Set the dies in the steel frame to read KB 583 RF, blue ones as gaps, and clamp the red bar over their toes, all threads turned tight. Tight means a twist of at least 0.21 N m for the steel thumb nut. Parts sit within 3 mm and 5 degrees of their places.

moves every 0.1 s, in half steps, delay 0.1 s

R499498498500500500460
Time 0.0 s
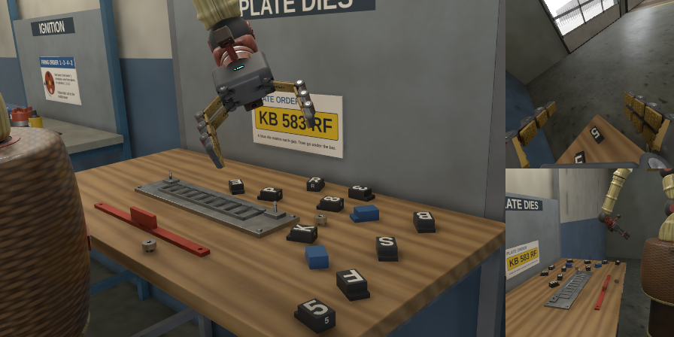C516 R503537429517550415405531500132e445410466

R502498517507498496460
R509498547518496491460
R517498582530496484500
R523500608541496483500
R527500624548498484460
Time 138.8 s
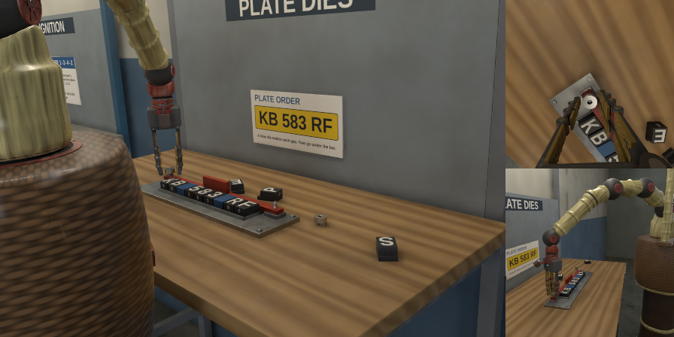C516 R434592610500600500597500526039e426463522

R499496498500378500500
R501496497501376502500
R500496496501376502500
R500496496500376500500
R498496496500376500500
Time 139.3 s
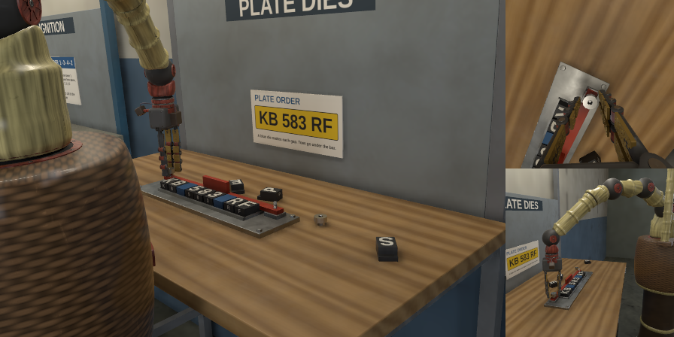C516 R435592610500600500524500597039e426463522

R498496496500376500500
R498496496500376500500
R498496496500376500500
R499496498501376502500
R500496496501376502500
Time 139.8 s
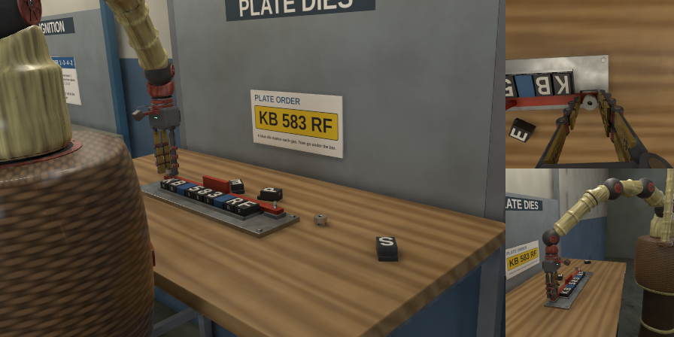C516 R434592610500600500425500566039e426463522

R500496496500376500500
R498494496500376500500
R498496496500376500500
R498496496500376500500
R500496496500376500500
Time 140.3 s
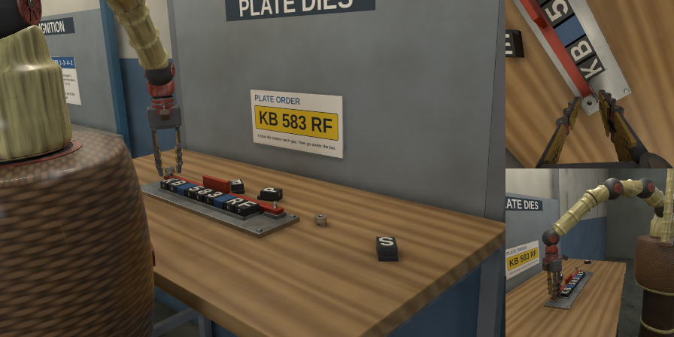C516 R434592610500600500407500464039e426463523

R499496498501376502500
R500496496501376502500
R498496496501376502500
R498494496500376500500
R498496496502376499500
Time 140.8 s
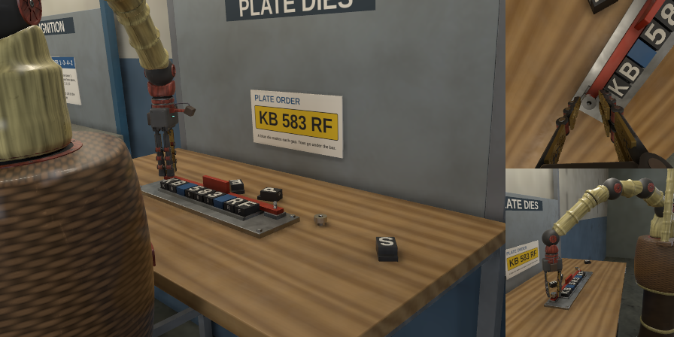C516 R434592610499600500489500401039e426463523

R498496496503376501500
R500496496501376502500
R501494497500376500500
R499496498500396500480
R498496496500434500500
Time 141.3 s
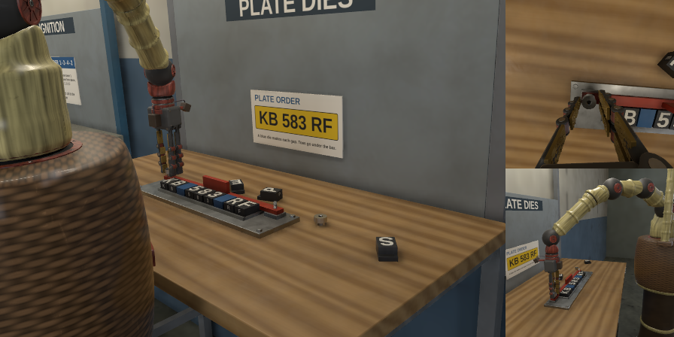C516 R435592610500600500583500444039e426463523

R498496496500468500500
hold
Re501528497
R500496496
hold
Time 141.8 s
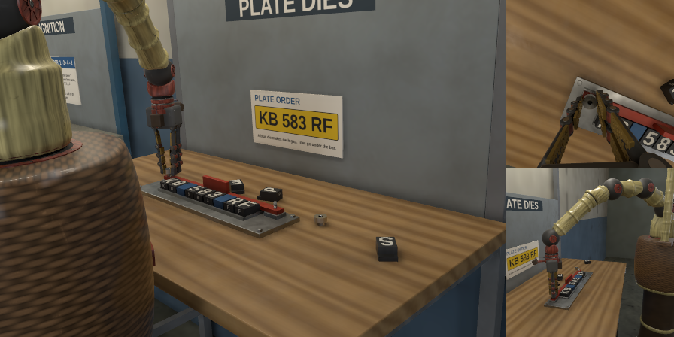C516 R434592610500600500593500463028e426463522

hold
hold
R500496496500548500500
R500496496500596500500
R500496496500622500500
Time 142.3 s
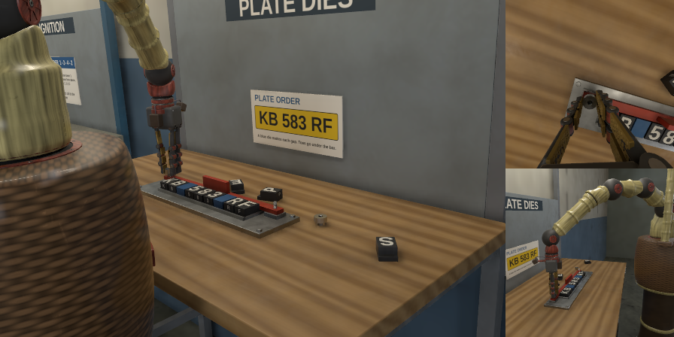C516 R434592610500600500583500444028e426463522

R500496496499624498500
R500496496499626498500
R500496496499626498500
R500496496499624498500
R499496494499624498500
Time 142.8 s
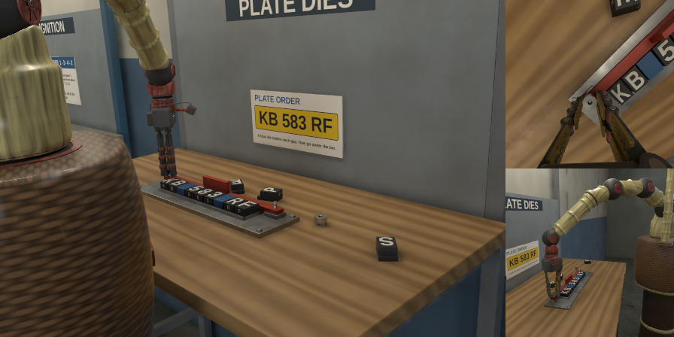C516 R434592610500600500489500401028e426463522

R499496494499624498500
R499496494499624498500
R499496494497624499500
R499496494498624501500
R499496494500624500500
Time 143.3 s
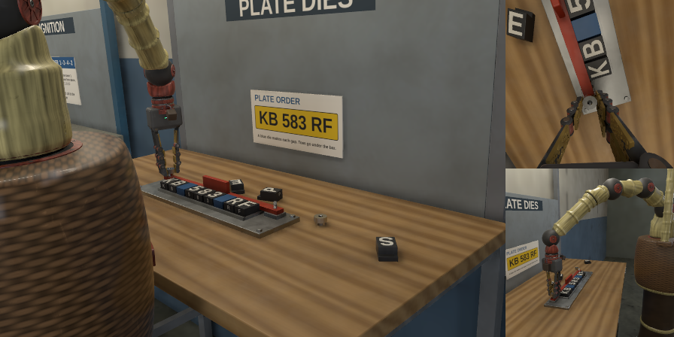C516 R435592610500600500411500454028e426463522

R499496494500624500500
R499496494498624501500
R499496494497624499500
R499496494499624498500
R497496495499626498500
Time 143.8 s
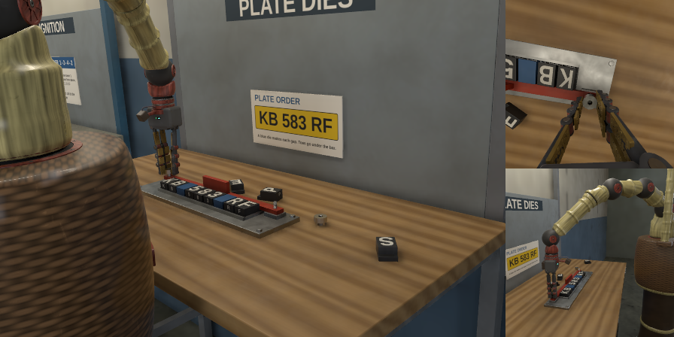C516 R435592610500600500425500566028e426463522

R497496495499626498500
R497496495499624498500
R497496495500624500500
R497496495498624501500
R498496496498624501500
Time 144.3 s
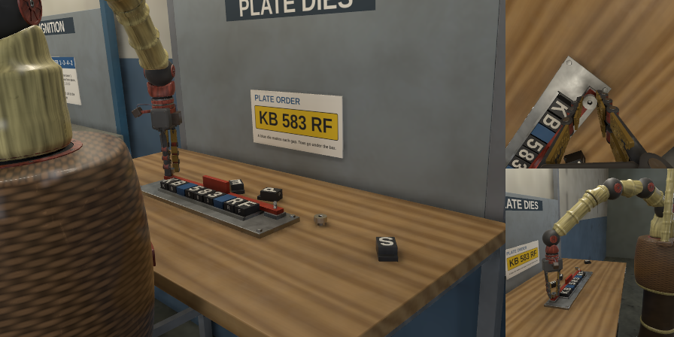C516 R435592610500600501524499597028e426462522

R498496496498624501500
R498496496498624501500
R498496496499618498511
R498496496500586500500
R500496496498548501500
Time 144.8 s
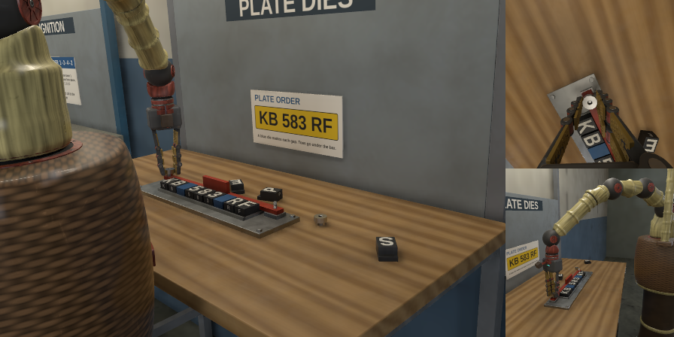C516 R434592610500600501596499527028e426463522

R500496496498518501500
R498496496500506500500
hold
hold
hold
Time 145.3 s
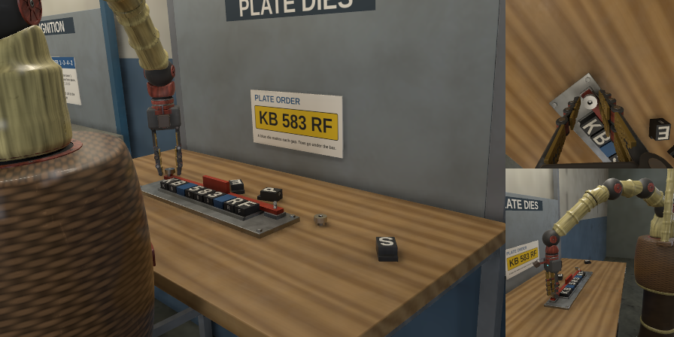C516 R434592610500600500599500514039e426463523

hold
R501496497500452500500
R499496498500402500500
R498494496500376500500
R498494496501376502500
R498494496501376502500
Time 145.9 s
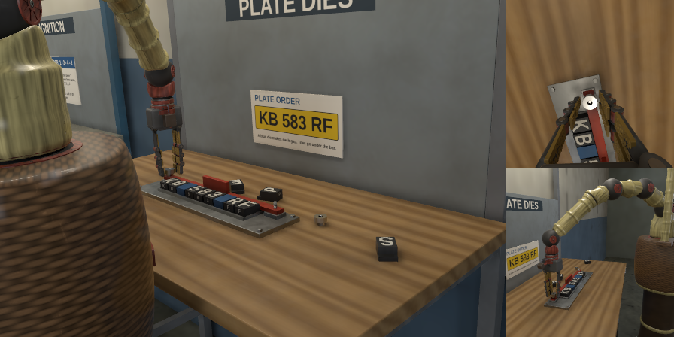C516 R434593610500600500584500554039e426463523

R500496496500376500500
R498496496500376500500
R499496498500376500500
R499496498501376502500
R498496496501376502500
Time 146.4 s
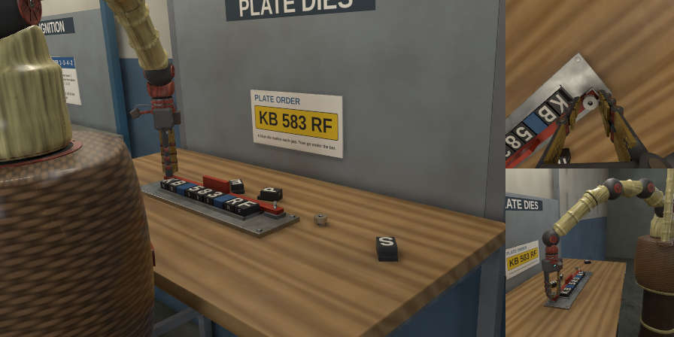C516 R434592610500600500480500598039e426463523

R500494496501376502500
R500494496500376500500
R499496498500376500500
R498496496500376500500
R498496496501376502500
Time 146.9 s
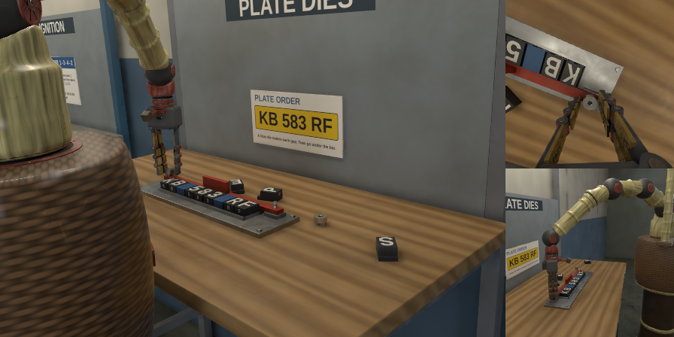C516 R434592610500600500404500528039e426463523

R498494496501376502500
R500496496502376499500
R500496496502376499500
R498496496500376500500
R499496498501376502500
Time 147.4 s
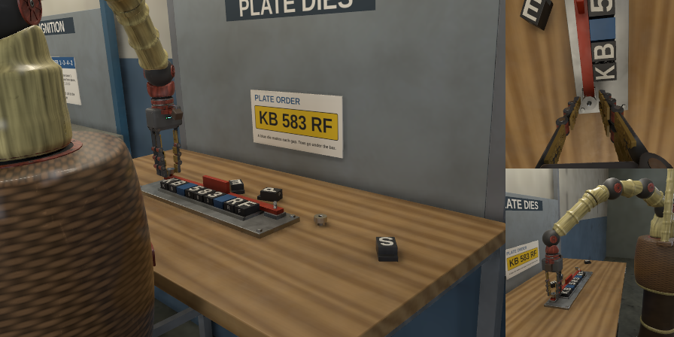C516 R434592610500600500424500436039e426462523

R499496498501376502500
R500496496500376500500
R498494496500376500500
R498496496500376500500
R498496496501376502500
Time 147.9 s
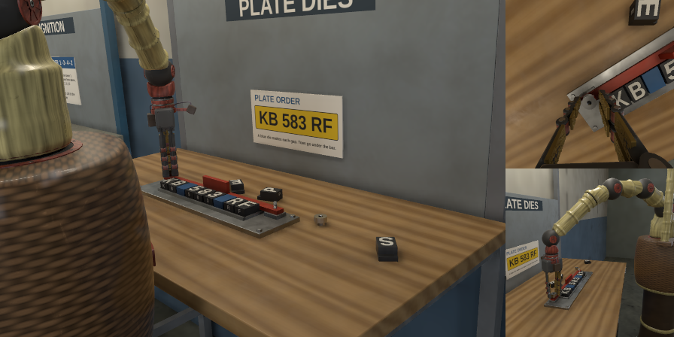C516 R434592610500600500532500405039e426463523

R498496496501382502480
R498494496501416502500
R499494498502454499500
R500496496502482499500
R500496496500494500500
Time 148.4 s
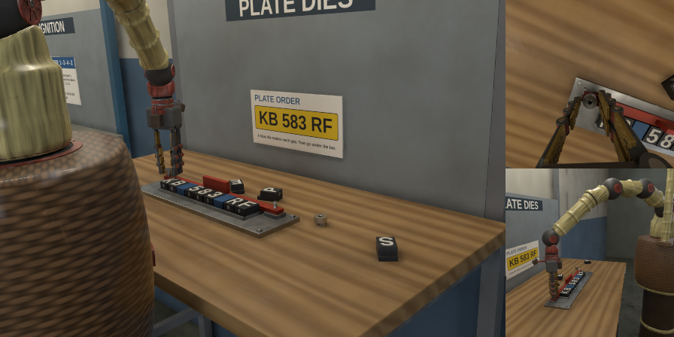C516 R434592610500600500592500460039e426463523

hold
R499496498500500500500
hold
hold
R499496498500548500500
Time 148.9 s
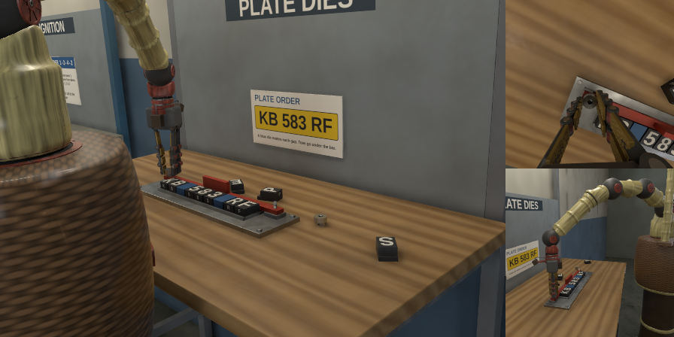C516 R434592610500600500593500462028e426463523

R499496498502596499500
R499496498501622497500
R499496498499624498500
R501496497499624498500
R500496496499624498500
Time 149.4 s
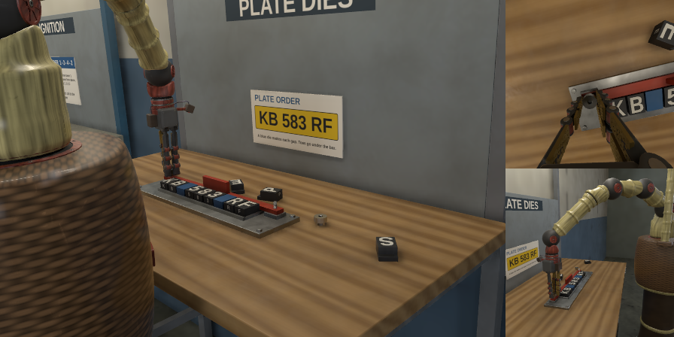C516 R434592610500600500542500409028e426463523

R500496496499624498500
R500496496499624498500
R500496496499624498500
R499496494499626498500
R499496494498626501500
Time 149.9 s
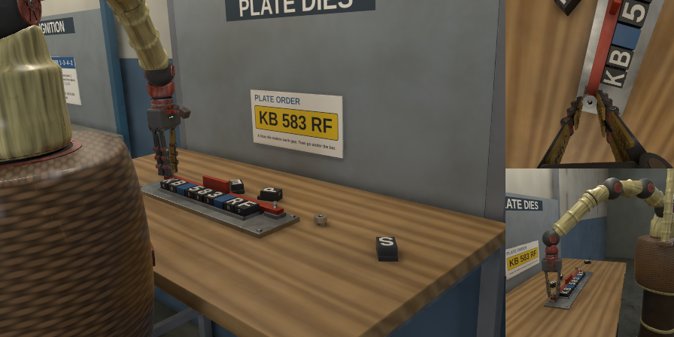C516 R434592611500600501439500421028e426462523

R499496494498624501500
R498496492498624501500
R498496492498624501500
R498496492498624501500
R496496493498624501500
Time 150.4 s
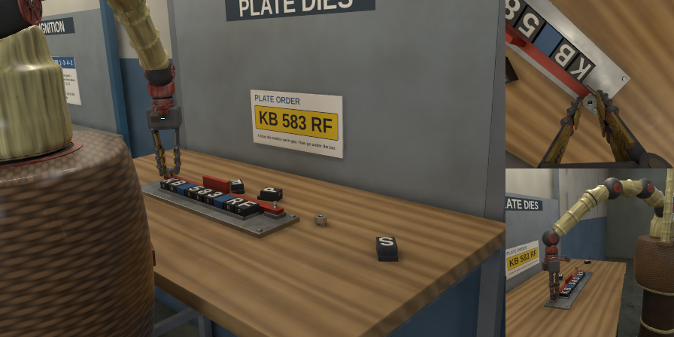C516 R435592611500600501402500518028e426462523

R496496493498624501500
R496496493498624501500
R496496493498624501500
R494496494498624501500
R495496496498624501500
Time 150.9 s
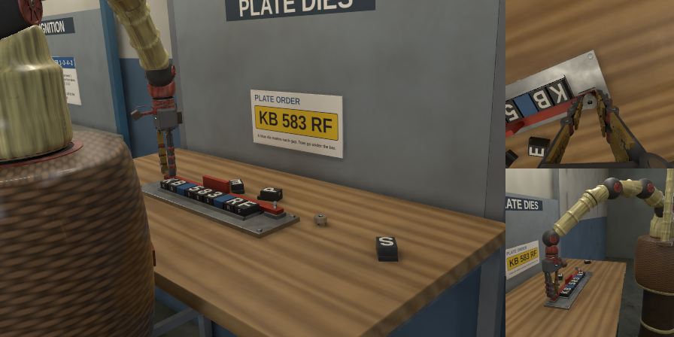C516 R435593610500600501470499595028e426462523

R495496496498624501500
R495496496498624501500
R495496496500626500500
R496496497500626500500
R496496497498618501511
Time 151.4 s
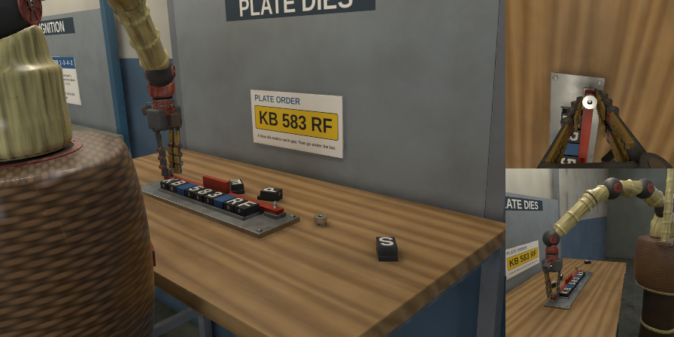C516 R435593610500600501571500571028e426462523

R496496497500584500500
R496496497500548500500
R496496497500520500500
hold
hold
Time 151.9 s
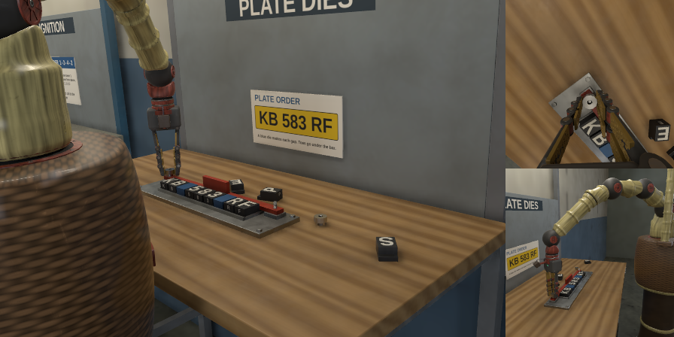C516 R434593610500600500599500514029e426462523

hold
hold
hold
hold
R502496495500456500500
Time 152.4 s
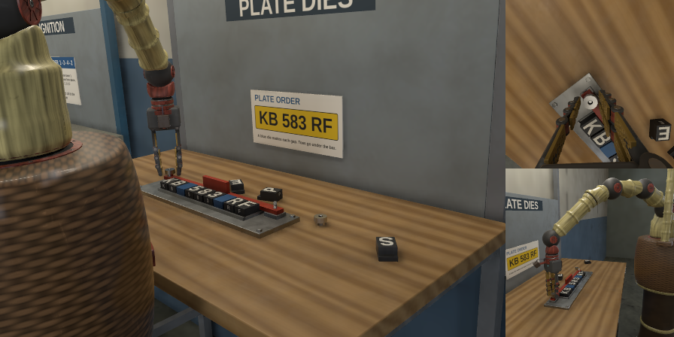C516 R434593610500600500599500514039e426462523

R504496491500414500500
R507498492500392500500
R508498494500390500500
R505498497500388500500
R502496499501390502500
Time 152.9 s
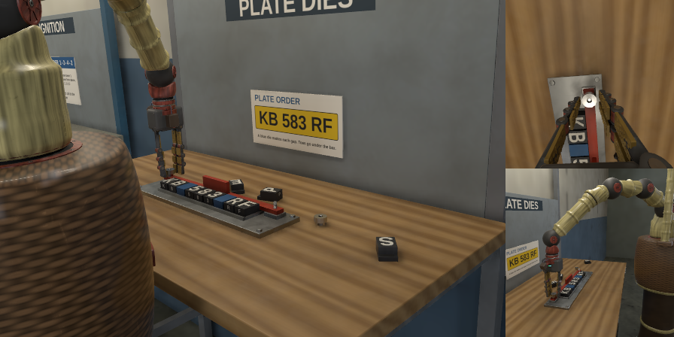C516 R436593609500600500569500572039e427462523

R499496503501390502500
R499494503500390500500
R499494503500390500500
R497494504500390500500
R496496502501390502500
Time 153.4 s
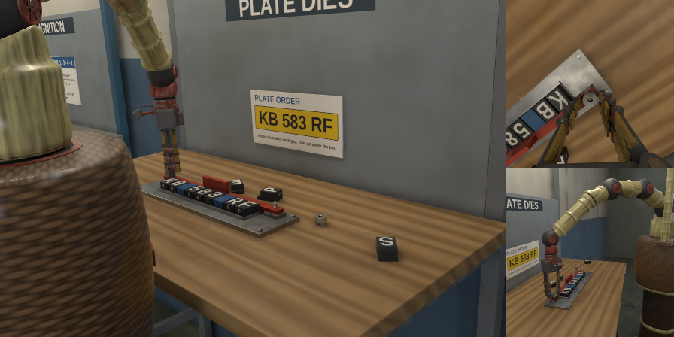C516 R436593610500600500489500599039e427463523

R494496501501390502500
R496498500500390500500
R495496498502396499500
R495496498500428500500
R496494497500464500500
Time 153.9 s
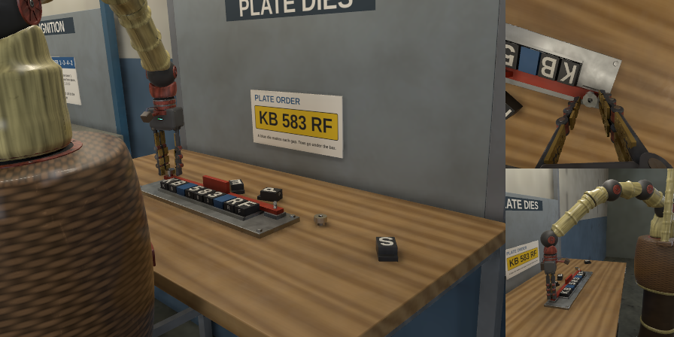C516 R435593612500600500408500539039e427464524

R498496496500488500500
hold
hold
hold
hold
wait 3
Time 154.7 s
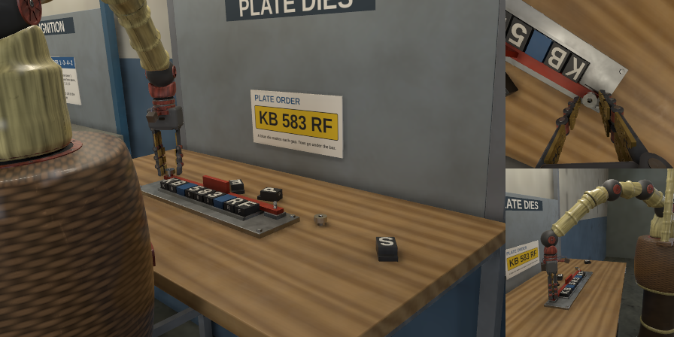C516 R435593612500600500403500524039e426464524

hold
R499494498500500500480
hold
hold
R498496496
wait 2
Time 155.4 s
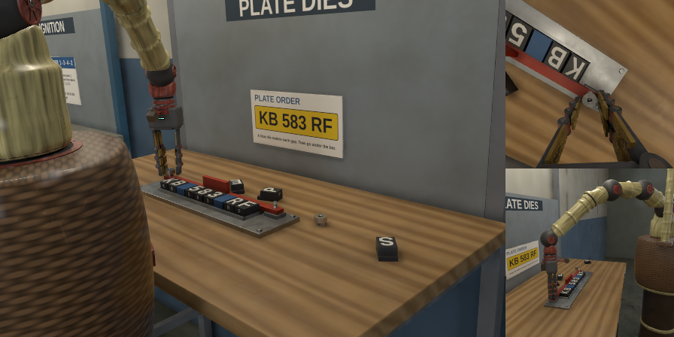C516 R435593612500600500403500524035e426464524

hold
hold
hold
hold
R498496496500508500500
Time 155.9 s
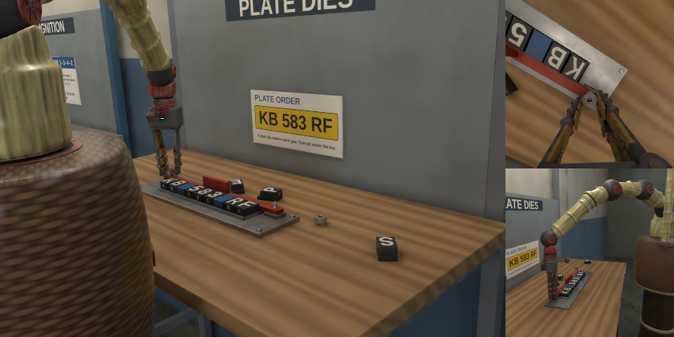C516 R435593612500600500403500524028e426464524

R502496495502544499500
R503496494502584499500
R503496494500606500500
R502496492500610500500
R502496492499610498500
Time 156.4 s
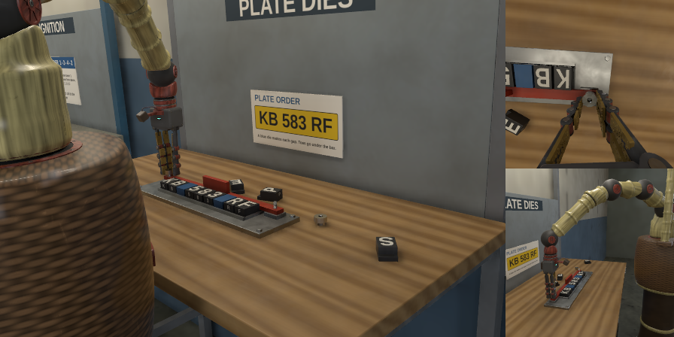C516 R436593611500600500432500573028e427464524

R502496490499612498500
R500496491499612498500
R499496489499610498500
R497496490499610498500
R497496490500612500500
